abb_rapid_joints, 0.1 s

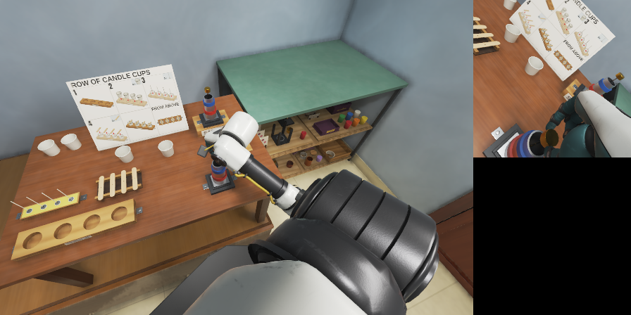R joints -4 28 129 18 -86 23, 402 -312 174, 1 1 -100, 99 -11 0, 7, tips 7 31 123, 18 63 125, 7 43 65, -10 40 59, -21 40 53. Torso joints 445. Base. Head -45 52. Camera 44 -56 721, 44 -43 -79, -70 -71 0
MoveAbsJ [-4.0,27.9,129.4,17.5,-86.0,22.9], vmax, fine, tool0;
g_MoveTo 7.0;
Set_thumb [7.3,31.1,123.0];
Set_index [18.2,62.8,124.8];
Set_middle [6.6,43.4,65.5];
Set_ring [-10.0,40.4,58.7];
Set_little [-21.5,40.3,53.4];
Set_torso [445.3];
Set_base [0.0,0.0,0.0];
Set_head [-44.7,51.8];

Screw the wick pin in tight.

MoveAbsJ [-3.5,26.8,129.3,15.7,-87.3,22.8], vmax, fine, tool0;
g_MoveTo 0.0;
Set_thumb [22.3,46.1,119.1];
Set_index [17.2,48.8,120.8];
Set_middle [6.6,44.4,63.5];
Set_ring [-9.5,41.3,57.3];
Set_little [-21.3,40.8,52.1];
